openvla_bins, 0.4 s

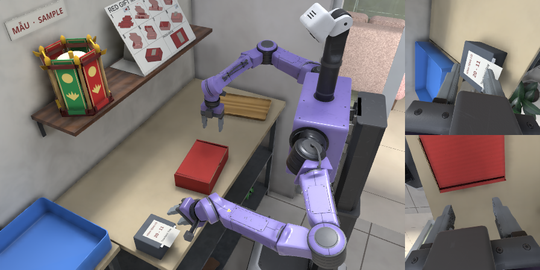R 47 -39 1604, 4 78 63, -92 -22 32, 66. L -90 281 1221, -59 29 75, 66 71 24, 42. Base. Camera 1947, -3 -78 -63

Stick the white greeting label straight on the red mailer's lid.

128 128 128 128 128 128 180 133 139 111 123 114 137 114 128 128 128
